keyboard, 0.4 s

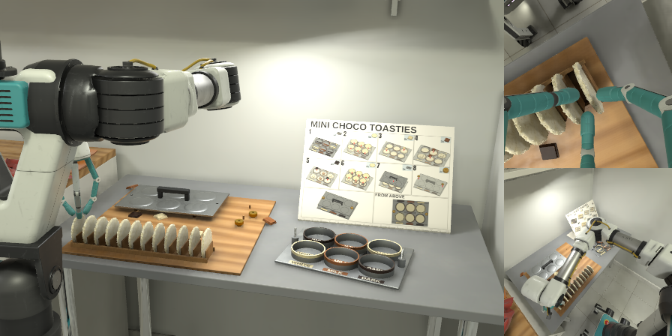R -433 568 1305, -1 100 0, -30 0 95, 22, tips 0 -17 199, 15 9 200, -15 8 200. Base. Camera 1421, 0 32 95, 100 -1 0

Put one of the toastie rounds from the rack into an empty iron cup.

> a1 f9
